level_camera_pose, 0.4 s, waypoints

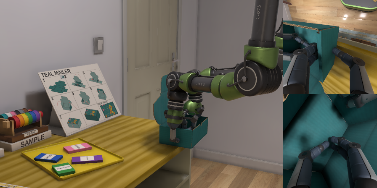R 170 456 1445, -49 83 -28, -80 -55 -25, 2, tips 0 -10 145, 12 10 146, -12 9 146. L 149 442 1324, 18 87 46, -42 49 -77, 17, tips 0 14 142, 12 -20 147, -12 -20 147. Base. Camera 478, 0 20 98, 100 -1 0
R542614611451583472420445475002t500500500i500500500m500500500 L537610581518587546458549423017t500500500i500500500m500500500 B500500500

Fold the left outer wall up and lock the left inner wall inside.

R543617611452583472420446476035t500468506 L537610581524578557462562431000t500489497i500519493m500520492
